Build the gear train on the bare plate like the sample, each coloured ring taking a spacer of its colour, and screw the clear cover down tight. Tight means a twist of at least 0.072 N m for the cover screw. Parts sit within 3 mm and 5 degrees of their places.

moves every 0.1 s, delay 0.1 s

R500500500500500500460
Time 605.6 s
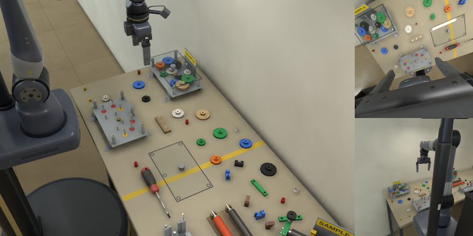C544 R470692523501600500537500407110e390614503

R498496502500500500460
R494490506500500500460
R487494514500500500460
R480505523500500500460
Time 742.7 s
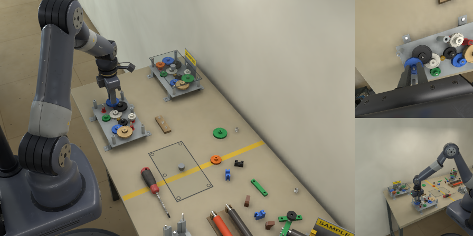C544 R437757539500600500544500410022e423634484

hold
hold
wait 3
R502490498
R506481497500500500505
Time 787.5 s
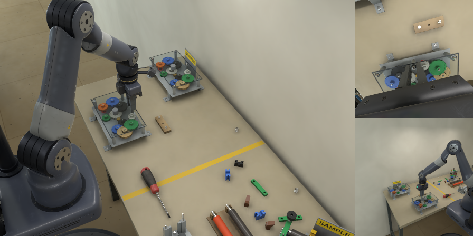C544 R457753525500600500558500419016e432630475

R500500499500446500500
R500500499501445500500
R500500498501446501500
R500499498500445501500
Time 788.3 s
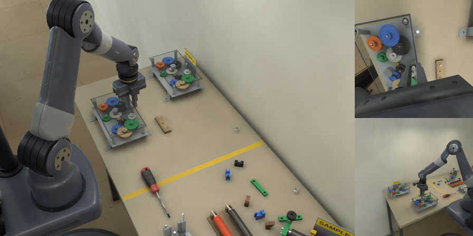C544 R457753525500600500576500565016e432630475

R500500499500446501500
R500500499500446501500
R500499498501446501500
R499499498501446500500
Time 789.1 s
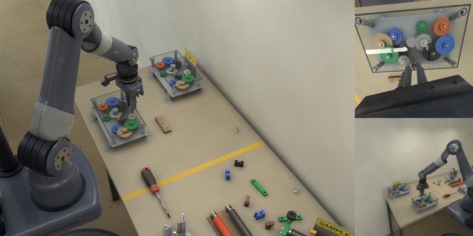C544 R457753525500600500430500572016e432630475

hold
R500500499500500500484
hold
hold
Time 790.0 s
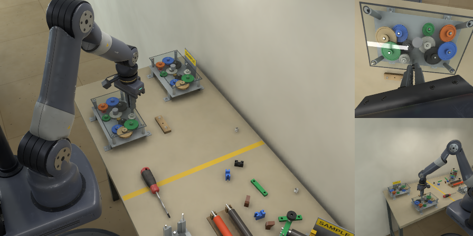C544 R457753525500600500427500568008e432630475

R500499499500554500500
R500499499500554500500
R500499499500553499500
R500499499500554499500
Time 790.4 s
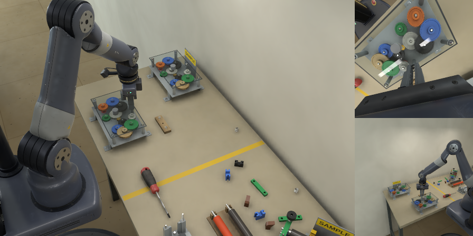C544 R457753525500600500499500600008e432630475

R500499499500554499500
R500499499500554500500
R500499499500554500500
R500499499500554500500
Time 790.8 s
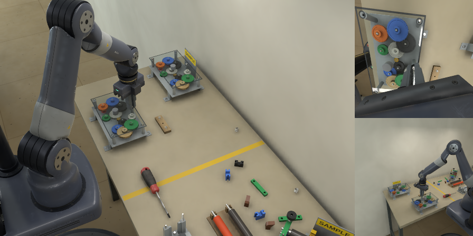C544 R457753525500600500573500569008e432630475

R500499499500555500500
R500499498500555499500
R500499498500554499500
R500499498500554500500
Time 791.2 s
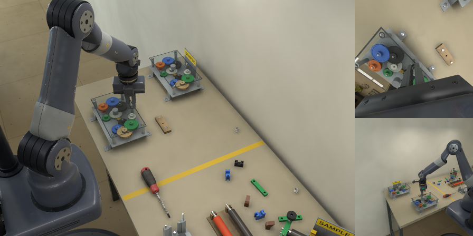C544 R457753525500600500600500493008e432630475

R500499498500555500500
R500499499500554500500
R500499499500554500500
R500499499500555500500
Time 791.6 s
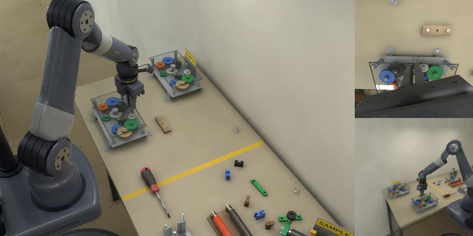C544 R457753525500600500563500422008e432630475

R500499499500554500500
R500499499500555500500
R500499499499555499500
R500499499500554499500
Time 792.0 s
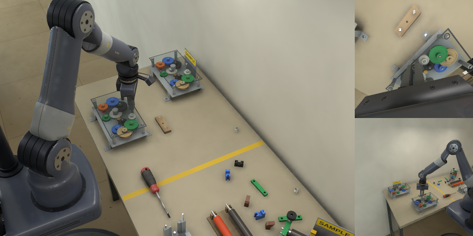C544 R457753525500600500484500401008e432630475

R500499499500554500500
R500499499500554500500
R500499499500554499500
R500499499500554499500
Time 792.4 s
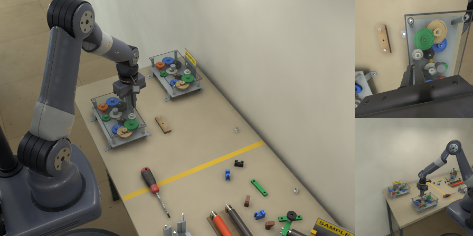C544 R457753525500600500417500444008e432630475

R500499499500555499500
R500499499500551499510
R500499499500532500508
hold
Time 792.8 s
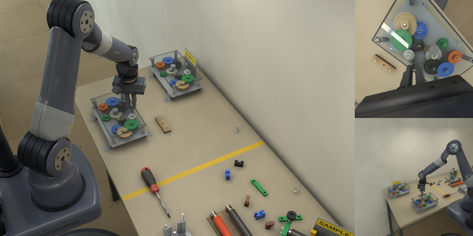C544 R457753525500600500401500516015e432630475

R500500499500502500500
hold
hold
hold
R500499499500477500500
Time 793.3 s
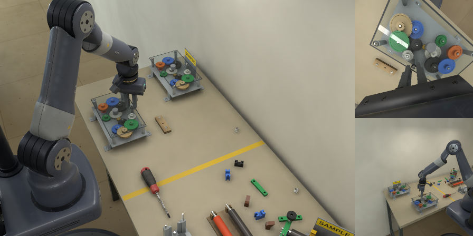C544 R457753525500600500402500521016e432630475

R500499499501454500500
R500499499501446500500
R500499498500446500500
R500499499500445501500
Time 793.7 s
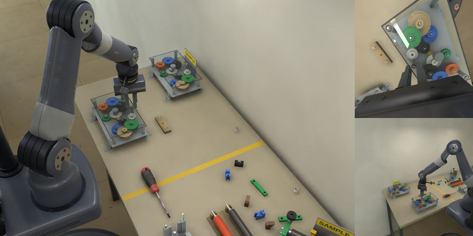C544 R457753525500600500406500467016e432630475

R500499499500446501500
R500499499500445500500
R500499499500446500500
R500499499500445501500
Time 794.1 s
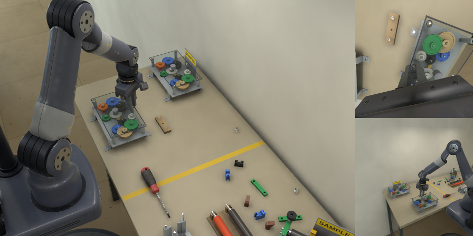C544 R457753525500600500461500408016e432630475

R500500499500445501500
R500500499501446501500
R500499498501446501500
R500499498500446500500
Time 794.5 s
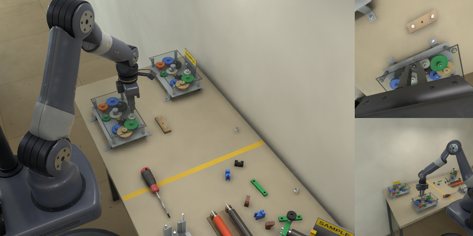C544 R457753525500600500542500409016e432630475

R500499499500446500500
R500499499500446500500
R500499499500446500500
R500499499500445501500
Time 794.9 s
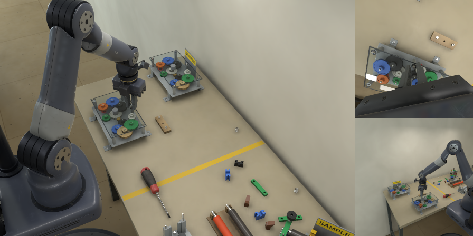C544 R457753525500600500595500468016e432630475

R500499499500445501500
R500500499500445500500
R500500499501446500500
R500499499500446501500
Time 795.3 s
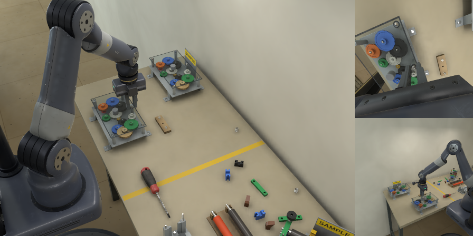C544 R457753525500600500587500549016e432630475

R500499499500446501500
R500499499500446500500
R500499498501445500500
R500499499501446501500
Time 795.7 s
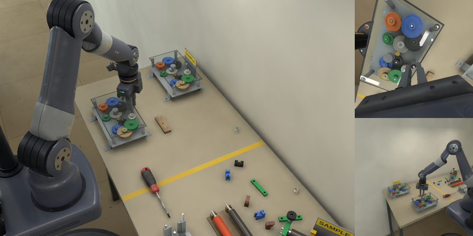C544 R457753525500600500523500597016e432630475

R500499499500446501500
R500499499500445500500
R500500499501449500500
R500500499500469500500
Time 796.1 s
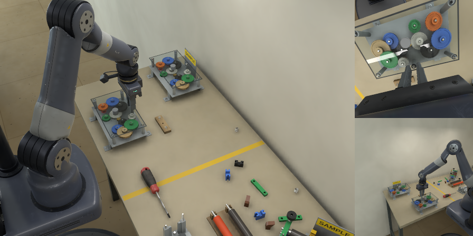C544 R457753525500600500444500583016e432630475

R500499499500489500500
hold
R500499498500500500484
hold
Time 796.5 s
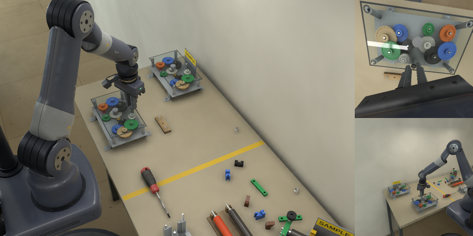C544 R457753525500600500423500564016e432630475

hold
hold
hold
hold
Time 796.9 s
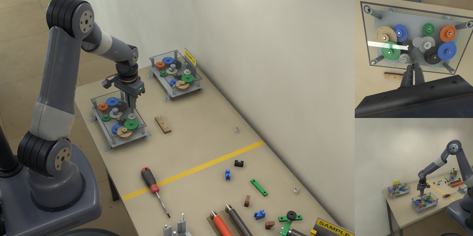C544 R457753525500600500423500564008e432630475

R500500499500523500500
R500500499500546500500
R500500499500554499500
R500500499500555499500
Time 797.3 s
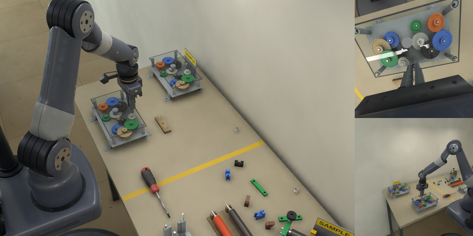C544 R457753525500600500458500591008e432630475

R500500499500554500500
R500500499500554500500
R500500499500554499500
R500500499500554499500
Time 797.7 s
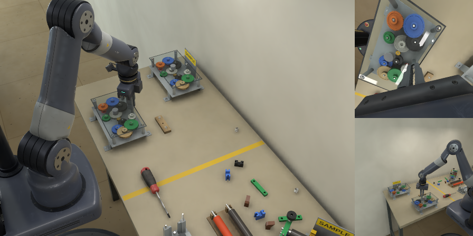C544 R457753525500600500538500592008e432630475

R500500499500555500500
R500500499500554500500
R500500499500555500500
R500500499500554500500
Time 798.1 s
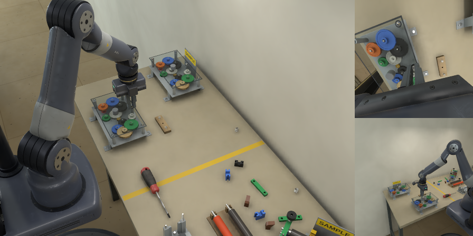C544 R457753525500600500594500534008e432630475

R500500499500555499500
R500500499500555499500
R500500499500555500500
R500500499500555500500
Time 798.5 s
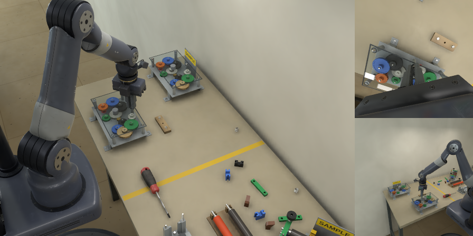C544 R457753525500600500589500454008e432630475

R500500499500554500500
R500500499500554499500
R500500499500555499500
R500500499500555500500
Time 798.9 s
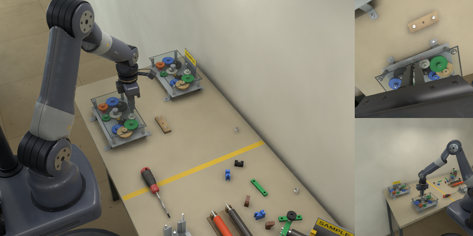C544 R457753525500600500526500403008e432630475

R500500499500555500500
R500500499500555500500
R500500499500554499500
R500499499500554499500
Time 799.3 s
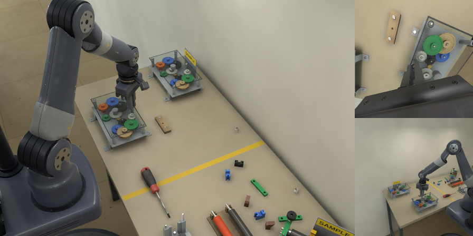C544 R457753525500600500446500416008e432630475

R500500499500554499500
R500500499500554500500
R500499499500554500500
R500499499500551499510
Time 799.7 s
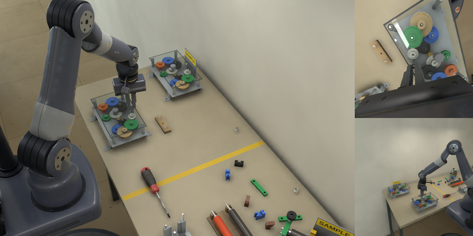C544 R457753525500600500401500483008e432630475

R500499499500531499508
R500499499500511500500
hold
R500500499500500500500
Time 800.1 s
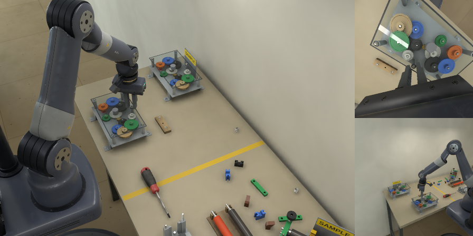C544 R457753525500600500402500521016e432630475

hold
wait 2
R500499499500477500500
R500499499500454500500
R500499499501446501500
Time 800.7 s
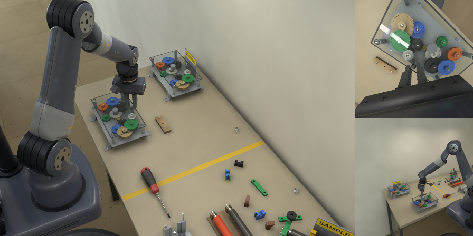C544 R457753525500600500400500508016e432630475

R500499498501445501500
R500499498500446500500
R500500499500446500500
R500500500500445501500
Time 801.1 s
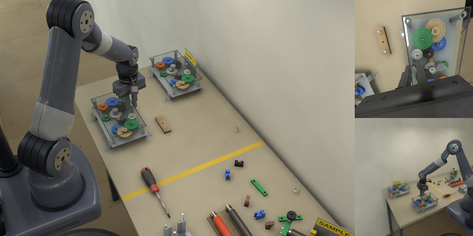C544 R457753525500600500427500432016e432630475

R500499499500446501500
R500499499500445501500
R500499498501445500500
R500500499501446500500
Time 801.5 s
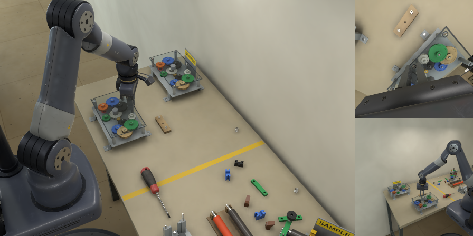C544 R457753525500600500501500400016e432630475

R500499499500446500500
R500499499500445501500
R500499499500445501500
R500500499500445500500
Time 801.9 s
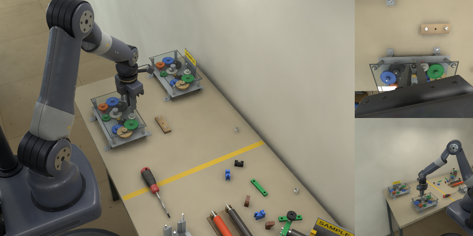C544 R457753525500600500574500433016e432630475

R500500499500446500500
R500499499500446501500
R500499499500446501500
R500499498501446500500
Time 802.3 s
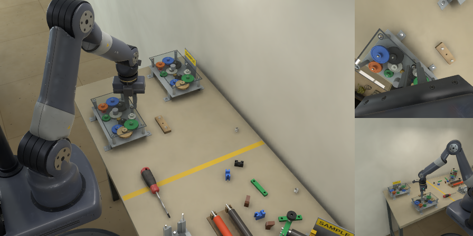C544 R457753525500600500600500510016e432630475

R500499498501446500500
R500499499500445500500
R500500500500446500500
R500500499500445501500
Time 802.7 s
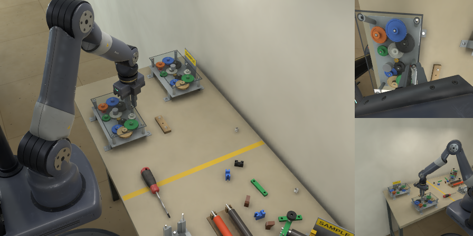C544 R457753525500600500561500579016e432630475

R500499498500445501500
R500499499500446500500
R500499499501446500500
R500499499501446501500
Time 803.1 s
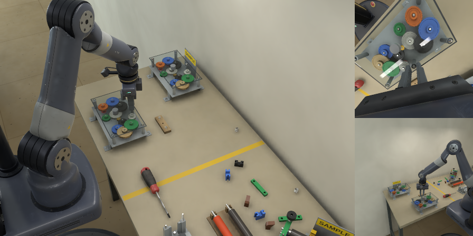C544 R457753525500600500482500598016e432630475

R500499499500450501500
R500499499500469500500
R500500499500488500500
hold
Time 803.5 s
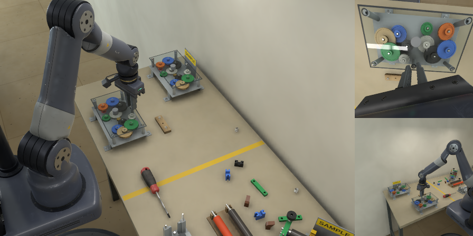C544 R457753525500600500424500566016e432630475

R500499499500500500484
hold
hold
hold
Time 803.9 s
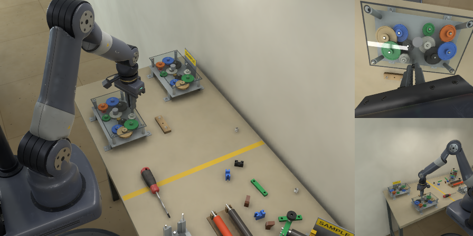C544 R457753525500600500423500564008e432630475

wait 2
R500499499501524500500
R500499499500547499500
R500499499500554499500
R500499499500553500500
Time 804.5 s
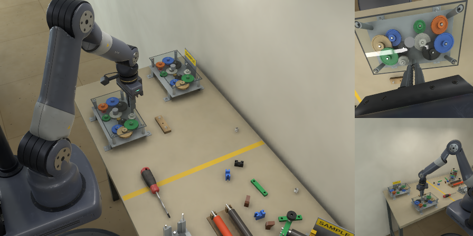C544 R457753525500600500450500587008e432630475

R500499499500555500500
R500499499500555499500
R500499499500554499500
R500499499500554500500
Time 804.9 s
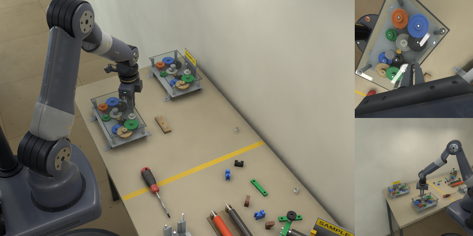C544 R457753525500600500529500596008e432630475

R500499499500555500500
R500499499500555499500
R500499499500554499500
R500499499500554500500
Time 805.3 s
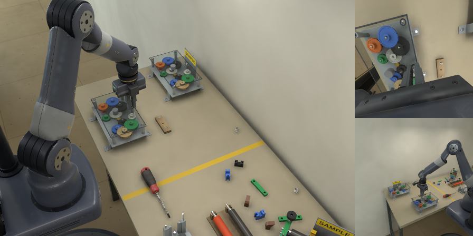C544 R457753525500600500590500543008e432630475

R500499499500554500500
R500499499500554499500
R500499499500555499500
R500499499500554499500
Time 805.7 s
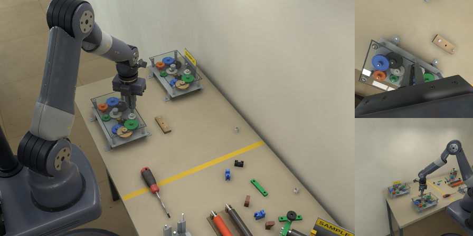C544 R457753525500600500593500462008e432630475

R500499499500555500500
R500499499500555500500
R500499499500554499500
R500499499500554499500
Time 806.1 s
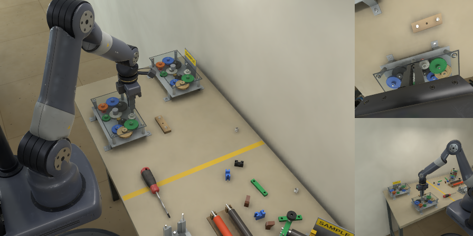C544 R457753525499600500535500406008e432630475

R500499499500555499500
R500499499500554499500
R500499499500555499500
R500499499500554500500
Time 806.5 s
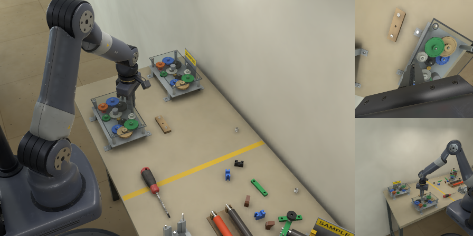C544 R457753525500600500455500411008e432630475

R500499499500554500500
R500499499500554499500
R500499499500555499500
R500499499500551499510
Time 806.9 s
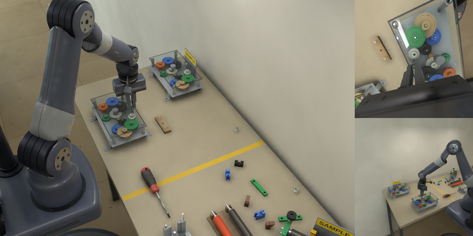C544 R457753525500600500404500473008e432630475

R500499499500532500508
R500499499500511500500
hold
hold
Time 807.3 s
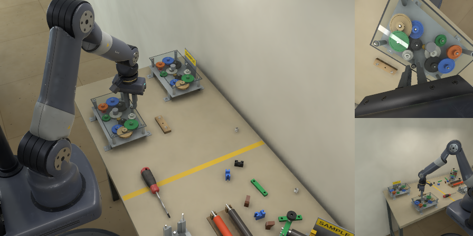C544 R457753525500600500402500522016e432630475

hold
R500500498500477500500
R500500498501454500500
R500499499501446501500
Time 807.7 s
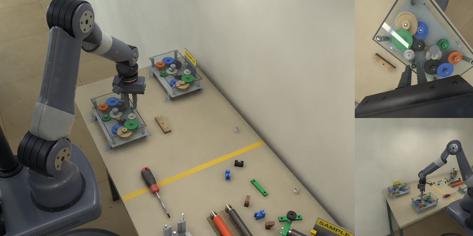C544 R457753525500600500400500498016e432630475

R500499499500446501500
R500499499500446500500
R500499499500445500500
R500499499500445501500
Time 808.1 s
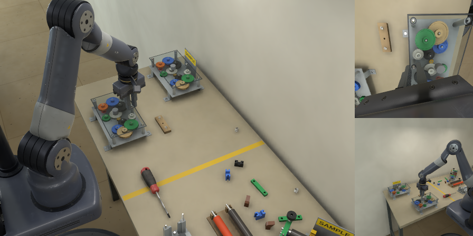C544 R457753525500600500434500425016e432630475

R500500499500445501500
R500500499501446501500
R500499499501446500500
R500499498500446500500
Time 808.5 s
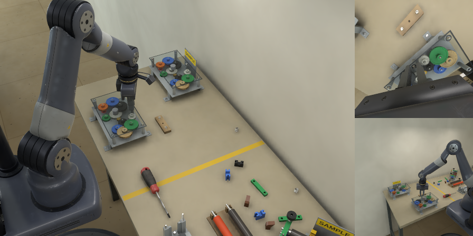C544 R457753525500600500510500401016e432630475

R500499498500445500500
R500500499500445501500
R500499499500445501500
R500499499500445500500
